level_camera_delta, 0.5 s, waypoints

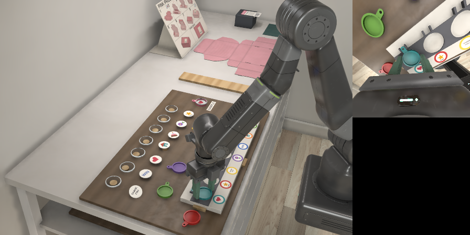R 100 840 841, 0 100 0, 81 0 59, 48. Base. Camera 886, 1 56 83, 100 -2 0

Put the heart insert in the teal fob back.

R500499500500500500515 B500500500
